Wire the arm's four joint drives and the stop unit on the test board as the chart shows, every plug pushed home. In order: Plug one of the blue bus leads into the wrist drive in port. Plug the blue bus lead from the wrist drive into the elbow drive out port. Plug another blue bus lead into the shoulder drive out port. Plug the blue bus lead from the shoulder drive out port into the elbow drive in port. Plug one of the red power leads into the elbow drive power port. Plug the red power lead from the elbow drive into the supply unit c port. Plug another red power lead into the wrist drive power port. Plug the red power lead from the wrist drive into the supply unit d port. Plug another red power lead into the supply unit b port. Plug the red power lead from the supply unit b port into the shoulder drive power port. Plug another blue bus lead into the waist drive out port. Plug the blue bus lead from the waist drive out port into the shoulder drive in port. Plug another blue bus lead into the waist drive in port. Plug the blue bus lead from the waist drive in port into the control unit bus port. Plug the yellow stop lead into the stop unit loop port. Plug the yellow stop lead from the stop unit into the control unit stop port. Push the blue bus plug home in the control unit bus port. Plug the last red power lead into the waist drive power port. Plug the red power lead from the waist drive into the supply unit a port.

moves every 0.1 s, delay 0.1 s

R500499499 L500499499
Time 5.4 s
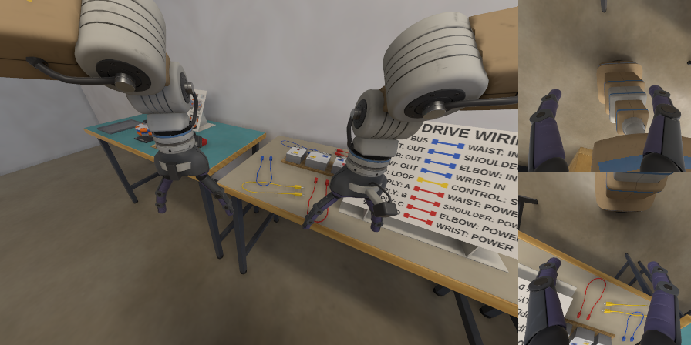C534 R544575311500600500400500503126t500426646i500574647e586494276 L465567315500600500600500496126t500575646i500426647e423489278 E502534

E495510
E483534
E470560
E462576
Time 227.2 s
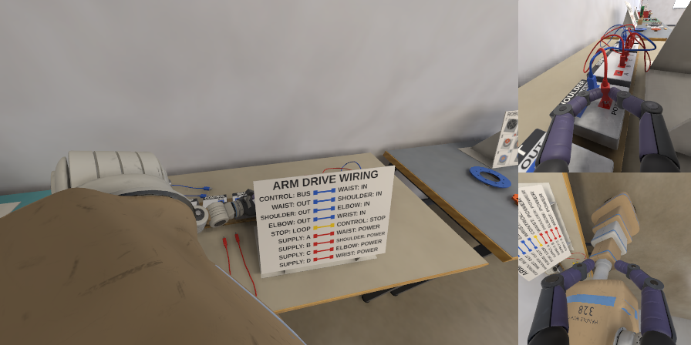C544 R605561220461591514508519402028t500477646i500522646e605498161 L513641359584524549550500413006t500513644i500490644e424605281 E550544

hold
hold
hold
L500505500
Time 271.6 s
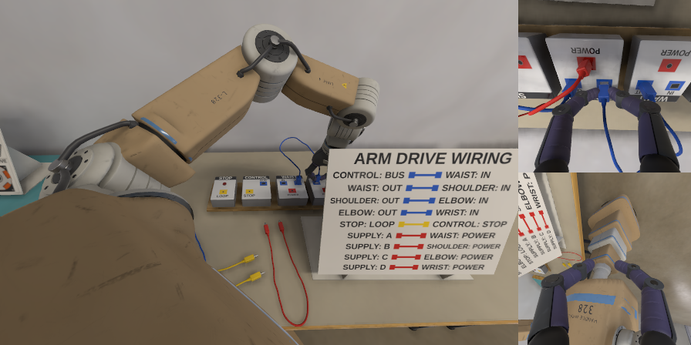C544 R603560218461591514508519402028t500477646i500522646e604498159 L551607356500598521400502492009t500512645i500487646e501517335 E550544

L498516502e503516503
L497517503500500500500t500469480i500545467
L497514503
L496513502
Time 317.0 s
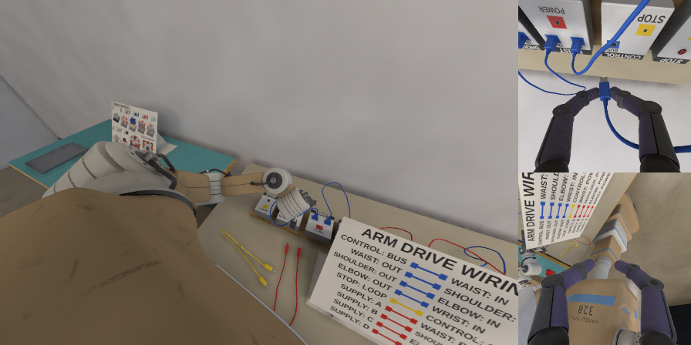C544 R605560219461591514508519402028t500477646i500522646e605498161 L542632351537571560409515538010t500514645i500487646e462594330 E550544

L498491469497503495500t500471483i500542470e497516478
L499498468495504497500t500469480i500545466e497513481
L499506471494504498500t500471482i500543469e498508487
L499511476494503500500t500476487i500537477e499504494
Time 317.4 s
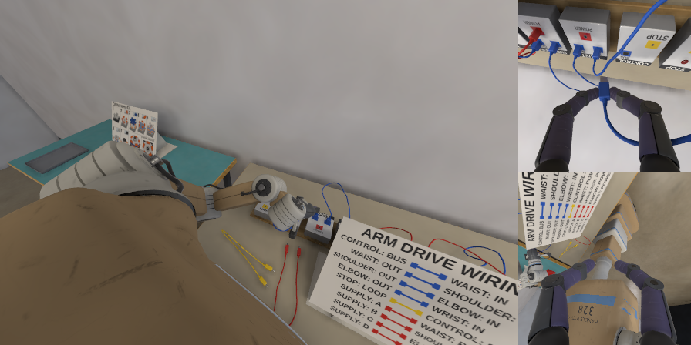C544 R605561219461591514508519402028t500477646i500522646e605498161 L542628338545571555412523542009t500513645i500487646e459601321 E550544

L499508486t500482492i500529484e500502498
Lt500486495i500524489e501500500
L498499499t500486494
Li500523489
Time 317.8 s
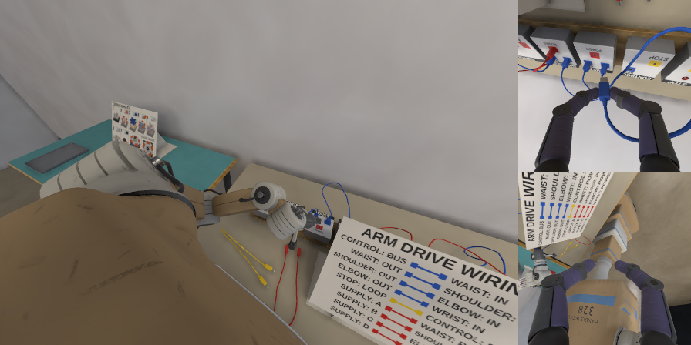C544 R605561220461591514508519402028t500477646i500522646e605498161 L542632331546573550413525543010t500513645i500487646e458603319 E550544

hold
hold
L499501499499500500500
L500510497497501501500
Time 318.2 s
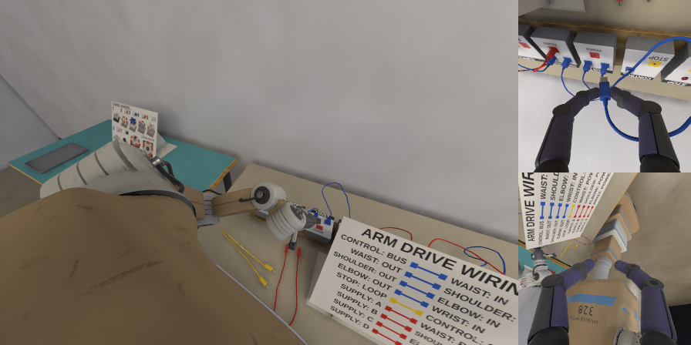C544 R605561219461591514508519402028t500477646i500522646e605498161 L542632331546573550413525543010t500514645i500487646e458603319 E550544

L501520495495501503500
L503523499494500503500t500483492i500526487
L504523503494500503500t500479489i500530483
L504521512496500502500t500476487i500534479e511470535
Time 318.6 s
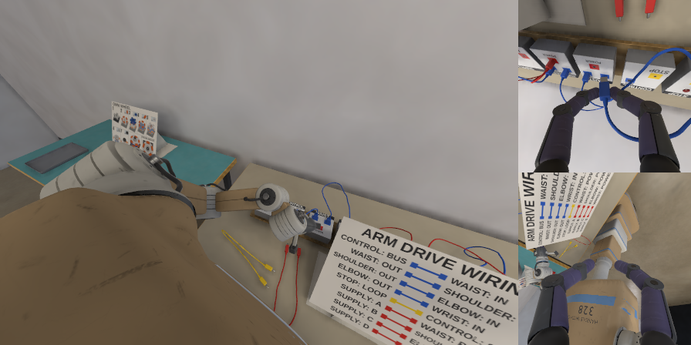C544 R605561220461591515508519402028t500477646i500522646e605498161 L543639330544578545413525542010t500514645i500487646e460599325 E550544

L505518519497499501500t500474485i500538475e510469533
L505512525499499501500t500471483i500542471e506476523
L504506526501499501500t500469480i500545466e503483514
L503501526504499501500
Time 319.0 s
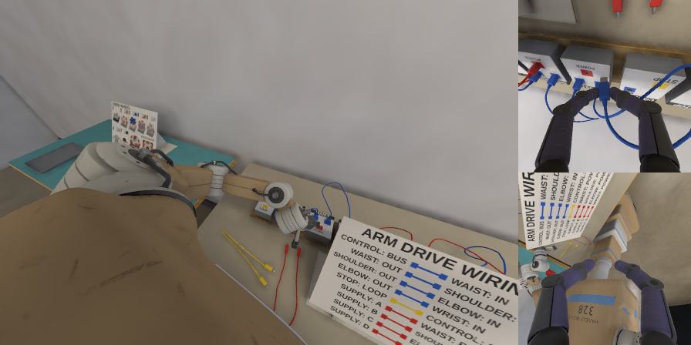C544 R605560219461591514508519402028t500477646i500522646e604498161 L545647337541580543412524540009t500513645i500487646e464588337 E550544

L501498527506499502500t500469481
L499498526506498504500
L497497526507497507500t500474485i500540473
L492494523508497509500t500480490i500534481
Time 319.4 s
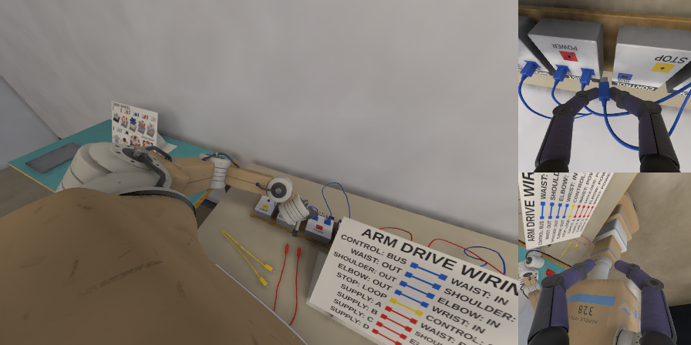C544 R605561219461591514508519402028t500477646i500522646e605498161 L546648349537578550410518539009t500512644i500487646e465584340 E550544

L488492519508497509500t500485494i500526487
L491494510505498506500t500483492i500529485
L496497503t500479490i500533481
Lt500484493i500526487
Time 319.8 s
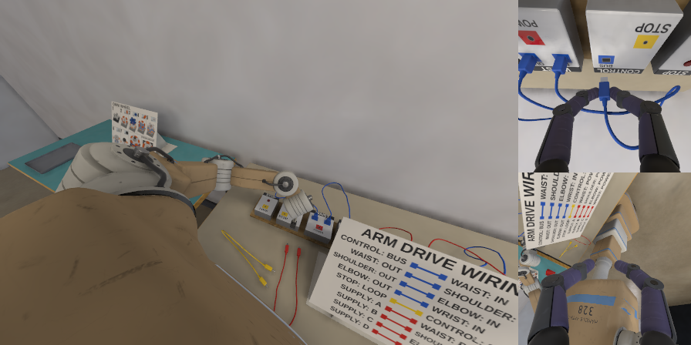C544 R605561219461591514508519402028t500477646i500522646e604498161 L543646357527577558407504537010t500513645i500487646e468585338 E550544

Lt500485493i500524488
hold
L499499499
L499503499494501504500
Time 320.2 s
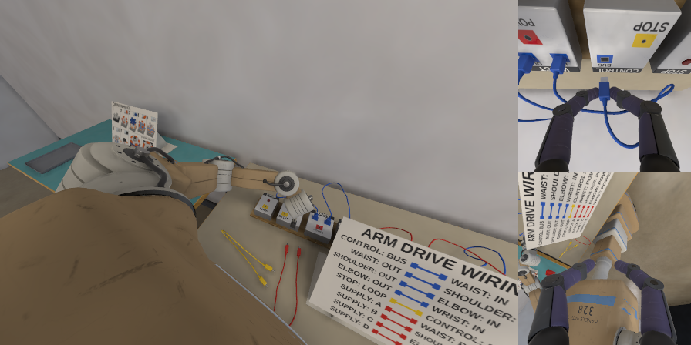C544 R605561219461591514508519402028t500477646i500522646e605498161 L542646357526577559407503537010t500514645i500487646e468586337 E550544

L499508498487502508500
L498510497485503509500t500483492i500527486e517502493
L498508497487502507500t500484493i500526487e517496498
L498505498493501504500i500526486
